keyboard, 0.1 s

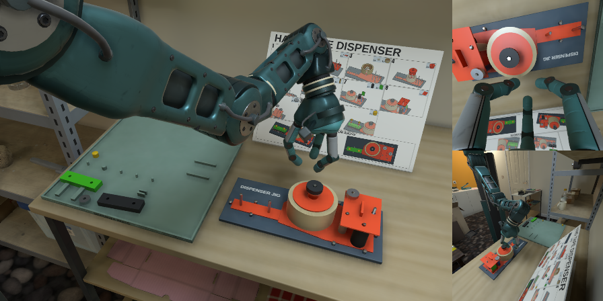R 178 499 580, -3 100 -3, -51 1 86, 32, tips 0 -24 153, 21 12 152, -21 12 153. Base. Camera 614, -1 63 78, 100 1 0

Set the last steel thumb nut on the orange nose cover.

> a24 w12 q7
